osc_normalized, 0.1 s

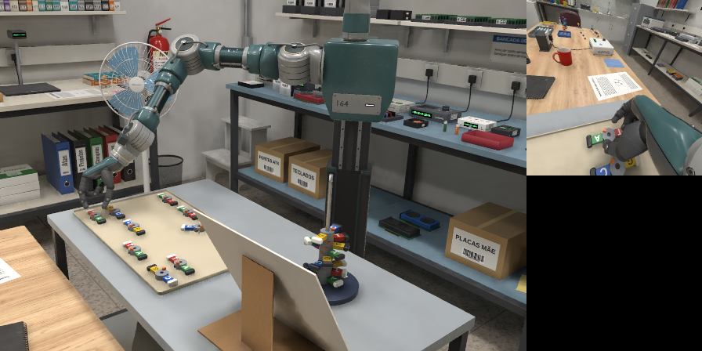R 390 -652 895, 41 10 -91, 26 -96 1, 20, tips 15 23 124, 15 72 125, 6 43 74, -10 40 66, -21 39 59. Base. Camera 1581 106 1457, -92 -22 -33, -24 97 2

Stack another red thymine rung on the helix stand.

[0.002, 0.000, -0.041, 0.000, 0.000, 0.000, 0.63, 0.000, 0.000, 0.000, 0.000, 0.000, 0.000, 0.000, 0.000, 0.000, 0.000, 0.000, 0.000, 0.000, 0.000, 0.000, 0.000, 0.000, 0.000]
